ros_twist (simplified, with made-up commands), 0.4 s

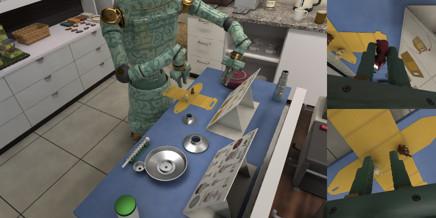R 469 -15 754, -11 20 -97, -17 96 22, 25. L 584 192 757, 10 -52 -85, 98 18 1, 19. Base. Camera 1378 -626 1486, -68 36 -64, 51 86 -6

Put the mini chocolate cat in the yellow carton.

right_twist: {linear: {x: -0.062, y: -0.014, z: 0.010}, angular: {x: -0.03, y: -0.31, z: 1.27}}
right_gripper: {position: 0.019}
left_twist: {linear: {x: -0.101, y: -0.258, z: -0.007}, angular: {x: 0.01, y: -0.01, z: -0.89}}
left_gripper: {position: 0.017}
cmd_vel: {linear: {x: 0.000, y: 0.000}, angular: {z: 0.000}}
